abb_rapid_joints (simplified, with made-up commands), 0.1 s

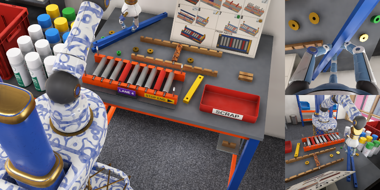R joints -4 60 -5 53 5 68 -56, 680 19 75, -1 0 -100, 57 82 0, 25, tips 0 -9 146, 20 17 148, -20 18 148. Torso joints 539. Base. Camera -529 -518 1077, 61 25 -75, 36 -93 -1
MoveAbsJ [-3.8,59.7,-4.9,53.1,4.7,67.6,-55.8], v10, fine, tool0;
g_MoveTo 25.4;
Set_thumb [0.0,-9.2,146.2];
Set_index [19.9,17.4,148.2];
Set_middle [-19.6,17.8,148.1];
Set_torso [538.8];
Set_base [0.0,0.0,0.0];

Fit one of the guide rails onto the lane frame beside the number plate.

MoveAbsJ [-4.0,53.8,-4.9,57.5,4.4,69.2,-55.8], v300, fine, tool0;
g_MoveTo 22.5;
Set_thumb [0.0,27.5,114.7];
Set_index [6.0,-14.2,134.7];
Set_middle [-5.8,-13.8,134.5];
